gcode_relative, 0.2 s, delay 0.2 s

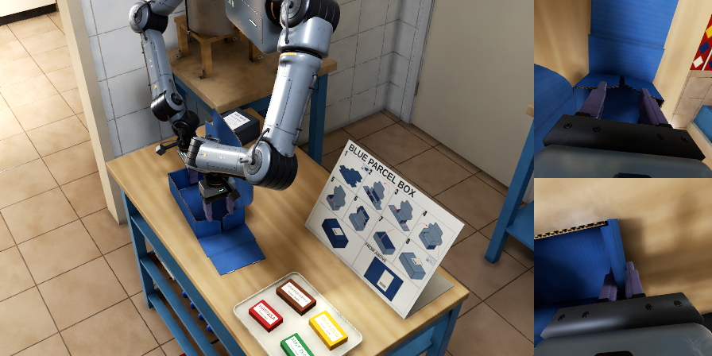R 231 -127 34, 0 2 -100, 0 -100 -2, 14. L 234 111 83, 0 0 -100, 100 -1 0, 57. Base. Camera 659 1280 1282, -34 -68 -65, -89 45 0

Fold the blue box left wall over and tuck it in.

T1 G91 G1 X-0.4 Y-0.8 Z-9.1 A-1.1 B0.2 C0.0 S29.0
T2 G91 G1 X0.0 Y0.0 Z0.0 A0.0 B0.0 C0.0 S58.4
